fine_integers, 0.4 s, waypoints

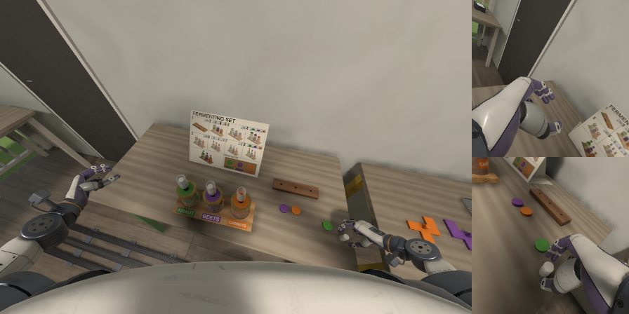R 268 -469 37, -5 26 -97, 96 28 3, 40, tips 15 20 125, 24 74 125, 7 74 125, -10 40 66, -21 39 59. L 438 460 275, 75 -57 -34, -60 -80 0, 45, tips 15 -17 125, 23 -77 125, 6 -76 125, -10 -40 66, -22 -39 60. Base. Head 0 52. Camera 125 0 768, 62 0 -79, 0 -100 0
26750,-46851,3666,-17536,-23551,-2672,3959,1511,1975,12457,2393,7440,12546,661,7427,12540,-996,4032,6580,-2147,3892,5942,43752,46011,27484,21932,-7375,15345,4464,1518,-1703,12469,2348,-7688,12543,638,-7646,12504,-978,-4017,6614,-2156,-3900,5968,0,0,0,-16,9070

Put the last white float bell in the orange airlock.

26756,-46860,3676,-17540,-23575,-2653,2240,1523,2892,12459,2394,6531,12547,659,6518,12542,-998,4032,6590,-2126,3919,5907,43737,45986,27498,21932,-7374,15347,4460,1532,-1686,12470,2345,-7702,12544,642,-7659,12506,-986,-4005,6677,-2139,-3907,5966,2,9,-1,-13,9070
